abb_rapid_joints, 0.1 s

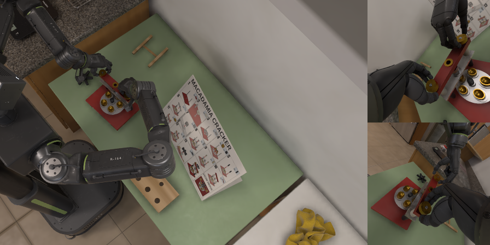R joints 102 43 -116 112 116 -40 -40, 432 -65 165, 0 -2 -100, -4 100 -2, 32, tips 12 17 104, 20 62 105, 5 62 105, -8 34 55, -18 33 50. L joints 104 41 -118 136 44 -66 92, 418 80 165, -1 0 -100, -96 29 1, 32, tips 13 -17 104, 20 -62 106, 5 -62 105, -8 -34 54, -18 -33 49. Torso joints 741. Base. Camera 155 -612 1550, 25 21 -94, 74 -67 4
T_ROB_R: MoveAbsJ [102.2,42.7,-115.9,111.8,115.5,-39.7,-40.0], vmax, fine, tool0;
T_ROB_R: g_MoveTo 32.1;
T_ROB_R: Set_thumb [12.3,17.2,104.3];
T_ROB_R: Set_index [20.3,61.6,105.2];
T_ROB_R: Set_middle [5.0,62.1,104.9];
T_ROB_R: Set_ring [-8.4,34.4,55.1];
T_ROB_R: Set_little [-18.0,32.7,49.9];
T_ROB_L: MoveAbsJ [103.8,41.4,-117.9,136.0,44.2,-65.6,91.9], vmax, fine, tool0;
T_ROB_L: g_MoveTo 32.4;
T_ROB_L: Set_thumb [12.7,-16.8,104.2];
T_ROB_L: Set_index [20.3,-62.1,105.8];
T_ROB_L: Set_middle [5.2,-61.6,105.4];
T_ROB_L: Set_ring [-8.1,-34.0,54.3];
T_ROB_L: Set_little [-18.3,-33.3,49.0];
Set_torso [741.3];
Set_base [0.0,0.0,0.0];

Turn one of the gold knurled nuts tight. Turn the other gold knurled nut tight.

T_ROB_R: MoveAbsJ [96.3,39.8,-108.5,103.8,125.7,-54.0,-65.2], vmax, fine, tool0;
T_ROB_R: Set_thumb [12.2,17.0,104.4];
T_ROB_R: Set_index [20.9,61.3,105.2];
T_ROB_R: Set_ring [-8.4,34.3,54.7];
T_ROB_R: Set_little [-17.8,32.7,49.9];
T_ROB_L: MoveAbsJ [106.1,32.7,-119.1,135.3,48.4,-78.7,114.8], vmax, fine, tool0;
T_ROB_L: g_MoveTo 32.2;
T_ROB_L: Set_thumb [12.8,-16.6,104.2];
T_ROB_L: Set_index [20.3,-62.2,105.8];
T_ROB_L: Set_middle [5.7,-61.6,105.4];
T_ROB_L: Set_ring [-8.1,-34.2,55.4];
T_ROB_L: Set_little [-18.2,-33.3,49.3];
Set_base [0.0,-0.1,0.0];
